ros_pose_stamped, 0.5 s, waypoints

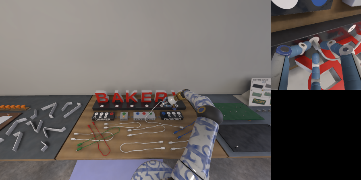R 686 -151 72, 36 48 -80, 37 71 60, 24, tips 0 -20 147, 18 9 146, -17 9 146. Base. Camera 28 149 716, 82 -2 -58, -2 -100 0
pose: {position: {x: 0.6863, y: -0.1505, z: 0.0715}, orientation: {x: 0.241, y: 0.917, z: 0.294, w: 0.119}}
gripper: {position: 0.0239}
thumb: {thumb_x: 0.0000, thumb_y: -0.0204, thumb_z: 0.1468}
index: {index_x: 0.0177, index_y: 0.0094, index_z: 0.1462}
middle: {middle_x: -0.0170, middle_y: 0.0094, middle_z: 0.1460}
base: {forward: 0.0000, left: 0.0000, turn_left: 0.000}

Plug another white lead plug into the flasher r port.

pose: {position: {x: 0.6328, y: -0.1795, z: 0.1271}, orientation: {x: 0.221, y: 0.959, z: 0.162, w: 0.074}}
gripper: {position: 0.0247}
thumb: {thumb_x: 0.0000, thumb_y: -0.0206, thumb_z: 0.1472}
index: {index_x: 0.0176, index_y: 0.0088, index_z: 0.1456}
middle: {middle_x: -0.0172, middle_y: 0.0097, middle_z: 0.1462}
base: {forward: -0.0001, left: 0.0000, turn_left: 0.000}
